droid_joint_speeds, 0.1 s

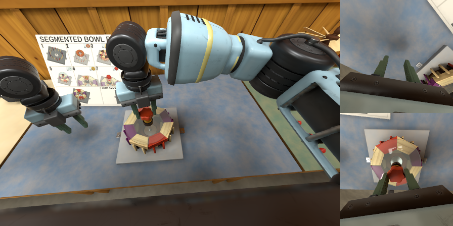R joints 124 4 -85 91 94 -95 -108, 453 57 143, 0 0 -100, 25 -97 -1, 43. L joints 126 64 -97 119 91 -87 -104, 447 308 91, 0 0 -100, 38 -93 0, 43. Torso joints 358. Base. Head -4 53. Camera 205 -5 461, 60 -4 -80, -7 -100 0

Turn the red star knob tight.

[0.00, 0.02, -0.02, 0.02, 0.00, 0.04, 2.20, 0.70, -0.02, -0.01, -0.01, -0.01, -0.01, 0.01, 0.00, 0.61, 0.006, 0.000, 0.000, 0.00, 0.00, 0.00]
